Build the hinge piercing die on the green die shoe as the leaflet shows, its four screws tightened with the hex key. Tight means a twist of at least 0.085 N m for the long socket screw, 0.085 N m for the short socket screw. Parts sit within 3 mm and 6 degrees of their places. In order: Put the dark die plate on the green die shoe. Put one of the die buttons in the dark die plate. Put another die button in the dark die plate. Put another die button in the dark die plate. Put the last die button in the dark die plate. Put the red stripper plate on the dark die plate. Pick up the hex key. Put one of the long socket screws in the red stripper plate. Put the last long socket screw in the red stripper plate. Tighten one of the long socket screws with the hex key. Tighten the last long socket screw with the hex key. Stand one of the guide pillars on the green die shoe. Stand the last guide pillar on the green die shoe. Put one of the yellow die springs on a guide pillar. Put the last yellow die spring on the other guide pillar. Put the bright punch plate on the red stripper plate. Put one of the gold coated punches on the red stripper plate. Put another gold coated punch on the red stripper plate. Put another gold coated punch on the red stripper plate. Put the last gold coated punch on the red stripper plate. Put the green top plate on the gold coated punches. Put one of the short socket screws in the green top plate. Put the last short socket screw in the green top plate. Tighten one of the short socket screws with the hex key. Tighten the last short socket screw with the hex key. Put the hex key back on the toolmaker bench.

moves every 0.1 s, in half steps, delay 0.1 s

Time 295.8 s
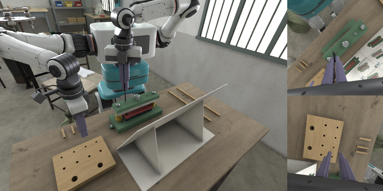C535 R446611345499600500441500581025e377535374 L482586385500600500600500506004e542507429

L502502502500382500500e485478517
L502500502500382500500e495492507
L502500500500392500500e502500500
L500506500500432500500
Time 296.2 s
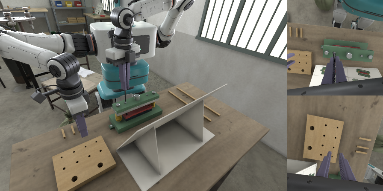C535 R446611345499600500441500581025e377535374 L482586385500600500567500574004e539502432

L500512500500484500500
L500512500500546500500
L500508500500594500500
L500504500502614500500
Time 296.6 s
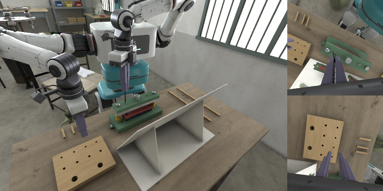C535 R446611345499600500441500581025e377535374 L482587385500600500546500589004e540504431

L500504500502616500500e520536476
L500504500502618500500
L500504500500618500500e514534479
L500504500502618500500
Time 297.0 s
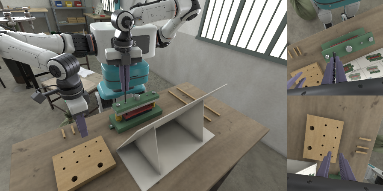C535 R446611345499600500441500581025e377535374 L482588385500600500598500522004e545512425

L498504500502618500500e510536480
L498504502500618500500
L498504502500618500500e507530484
L500504502500618498500
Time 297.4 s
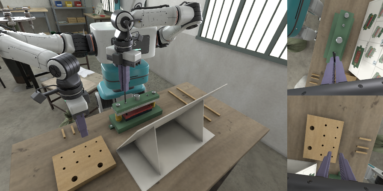C535 R446611345499600500441500581025e377535374 L482588385500600500585500447004e548519421

L500504502500618498500e500520490
L500504502500618498500e503516493
L500504502500618500500
L500504502500618498500e502526489
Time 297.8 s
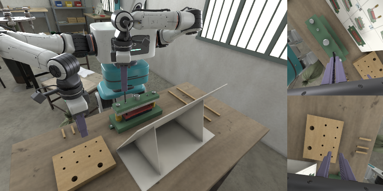C535 R446611345499600500441500581025e377535374 L481588385500600500513500401004e549524419

L500504502500618498500
L502504502500618498500e502526489
L502504502500618500500
L502504502500618500500e502522491
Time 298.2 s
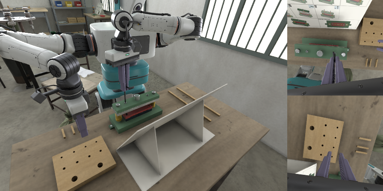C535 R446611345499600500441500581025e377535374 L481588386500600500431500427004e549530417

L502504502500618500500
L502504500502618500500
L502504500502618498500e497518494
L502504500500618500500
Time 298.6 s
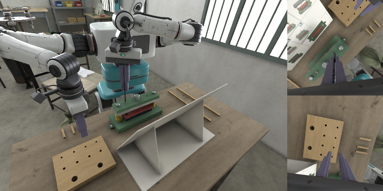C535 R446611345499600500441500581025e377535373 L482588386500600500400500508004e550535415

L502504502500610500500
L500504502500570500500
L500504502
L500504502502504500500
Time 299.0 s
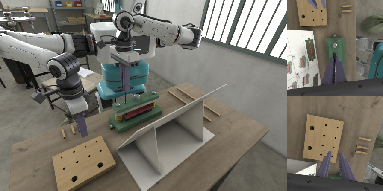C535 R446611345499600500441500581025e377535374 L482588386500600499440500580004e550538414

hold
L500502500
L500494502
L500486502502492500500
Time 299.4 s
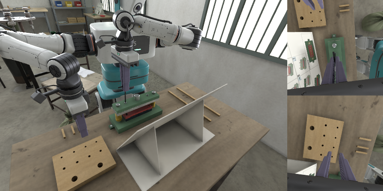C535 R446611345499600500441500581025e377535374 L482588386500600500441500581004e550539414

L500488502500450500500e497478505
L498496500500406500500e499474506
L498498500500386500500
L498498500500384500500
